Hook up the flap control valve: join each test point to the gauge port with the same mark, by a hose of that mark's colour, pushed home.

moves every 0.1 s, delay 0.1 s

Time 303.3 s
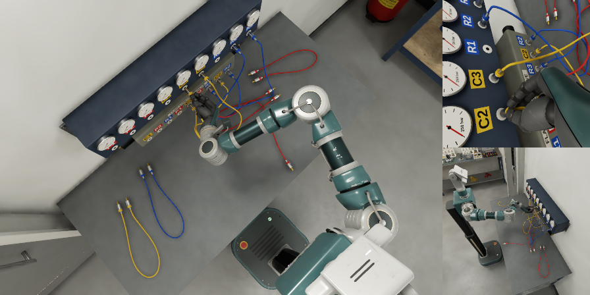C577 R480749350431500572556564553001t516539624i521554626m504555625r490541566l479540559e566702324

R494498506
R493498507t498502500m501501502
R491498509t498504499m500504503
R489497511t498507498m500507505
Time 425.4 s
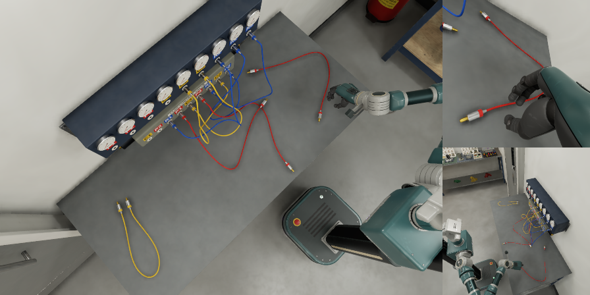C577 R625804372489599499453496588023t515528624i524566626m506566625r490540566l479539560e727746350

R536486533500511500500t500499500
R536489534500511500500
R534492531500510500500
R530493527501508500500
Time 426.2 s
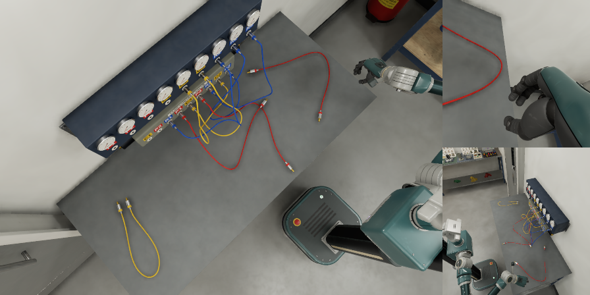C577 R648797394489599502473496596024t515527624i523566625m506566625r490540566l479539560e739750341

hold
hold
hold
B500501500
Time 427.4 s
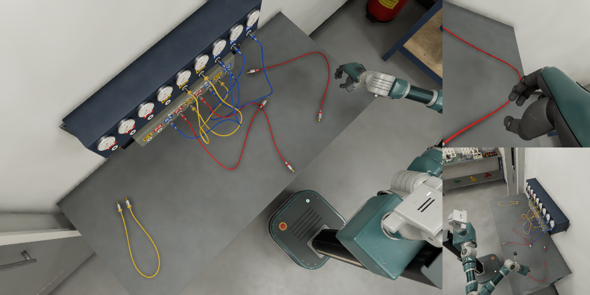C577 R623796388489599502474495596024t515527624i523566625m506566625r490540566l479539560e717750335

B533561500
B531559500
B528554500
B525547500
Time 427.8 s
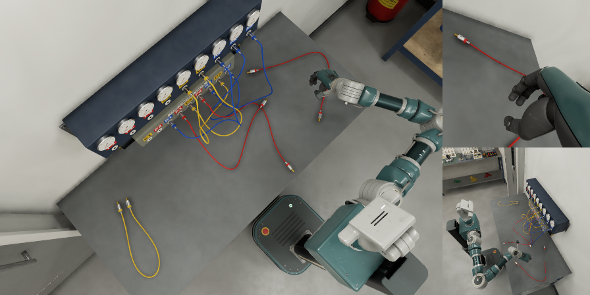C577 R597797381489599501474496596024t515527624i523566625m506566625r490540566l479539560e691750327

B520537499
B514526500
B508515500
hold
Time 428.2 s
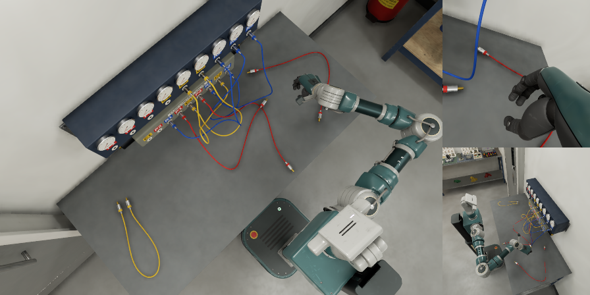C577 R582796376489599502474496596024t515527624i523566625m506566625r490540566l479539560e673751321

hold
hold
hold
hold
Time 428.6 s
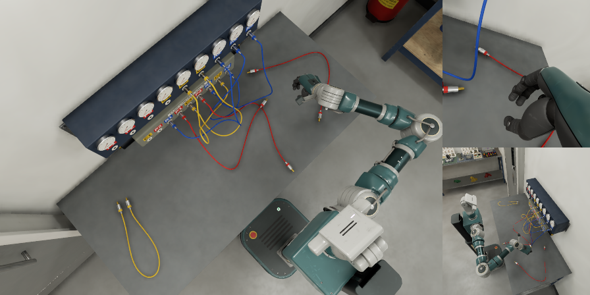C577 R582797376489599501474496597024t515527624i523566625m506566625r490540566l479539560e672751321

hold
hold
hold
hold
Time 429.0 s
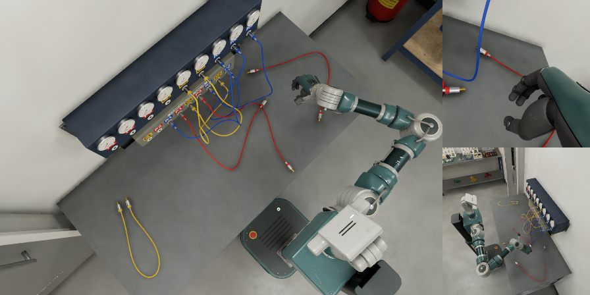C577 R581796376489599502474496596024t515527624i523566625m506566625r490540566l479539560e672750321

R494503507
R488507517
R480512529
R476515536
R472517538
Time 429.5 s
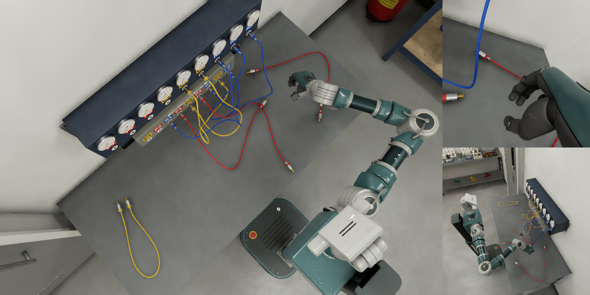C577 R577799382489599501474496596024t515527624i523566625m506566625r490540566l479539560e666748326

R471517537
R469516536
R468516535e455493522
R466516534e453496520
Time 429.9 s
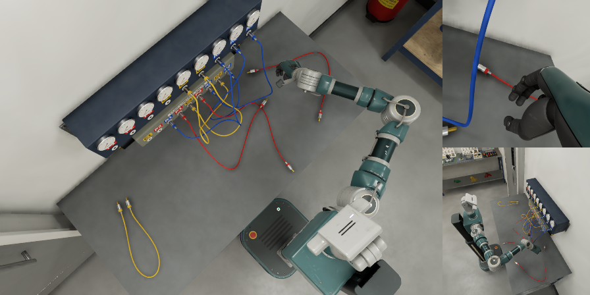C577 R566806398489599501474496596024t515527624i523566625m506566625r490540566l479539560e651746336

R466515533e453501517
R467515528e454505514
R470513523
R476510516
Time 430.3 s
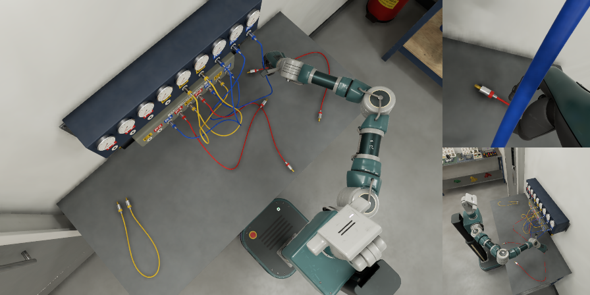C577 R552813411489599501474496596024t515527624i523566625m506566625r490540566l479539560e633745343

R482507511
R490503505
R496500501
hold
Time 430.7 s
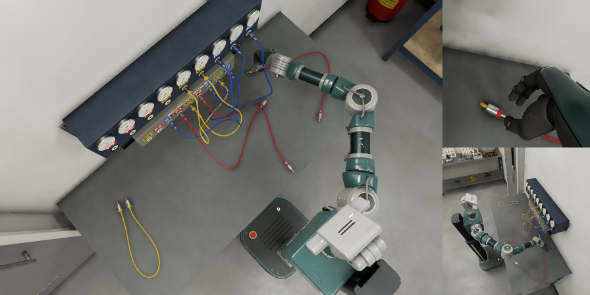C577 R544817417489599501474496596024t515527624i523566625m506566625r490540566l479539560e622747345

hold
hold
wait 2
R501498498
hold
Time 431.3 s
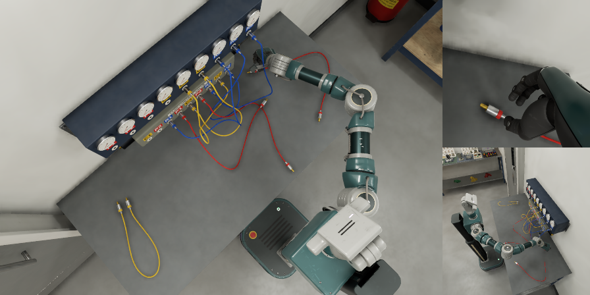C577 R544817417489599501474496596024t515527624i523566625m506566625r490540566l479539560e622747345

hold
hold
R494507497
R488514496
R487519495499500500500
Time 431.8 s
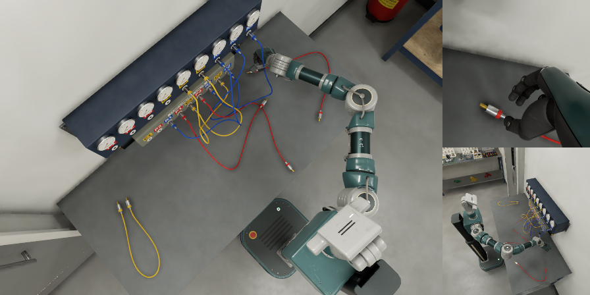C577 R544817417489599502474496596024t515527624i523566625m506566625r490540566l479539560e622747345

R492518496
R497517497
R500515498
R500512498
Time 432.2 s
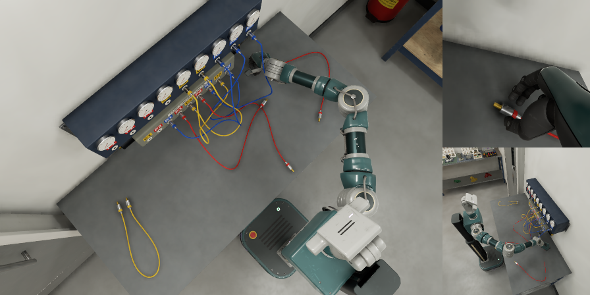C577 R540825416489599500474497596024t515527624i523566625m506566625r490540566l479539560e617751345

R500509498
hold
R500507499
hold
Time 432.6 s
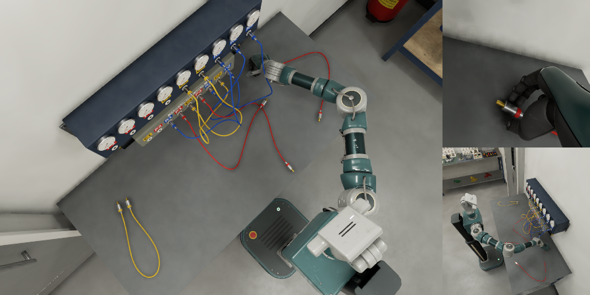C577 R540827416488599501474496596023t514528624i523566625m506566625r490540566l479539560e616752345

hold
Rm500501501
Rt501504500i500496500m500496500
hold
Ri500496500m500496500
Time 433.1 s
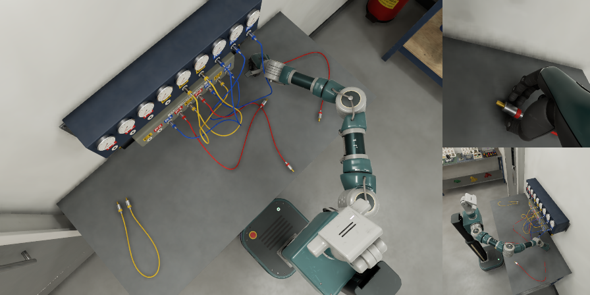C577 R540827416489599500474497597023t514527624i523566625m506566625r490540566l479539560e616752345

Rt501505500i500496500m500496500
Ri500496500m500496500
Ri500496500m500496500
Rt502506500i500495500m500496500
